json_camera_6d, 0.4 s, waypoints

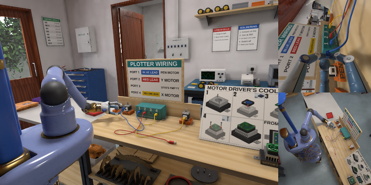R -119 107 1259, 100 0 5, -3 80 60, 13, tips 0 -4 141, 9 16 144, 18 -10 95. Base. Camera 485, -6 -97 -24
{"arm": {"position": [-0.119, 0.107, 1.259], "rotation": [0.046, 0.606, -0.794, -0.030, 0.796, 0.605], "gripper": 0.013, "thumb": [0.000, -0.004, 0.141], "index": [0.009, 0.016, 0.144], "middle": [0.018, -0.010, 0.095]}, "base": [0.000, 0.000, 0.000]}

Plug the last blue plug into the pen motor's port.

{"arm": {"position": [-0.127, 0.122, 1.303], "rotation": [0.035, 0.617, -0.786, -0.052, 0.786, 0.615], "gripper": 0.000, "thumb": [0.000, 0.011, 0.131], "index": [-0.002, -0.003, 0.134], "middle": [0.018, -0.010, 0.095]}, "base": [0.000, 0.000, 0.000]}
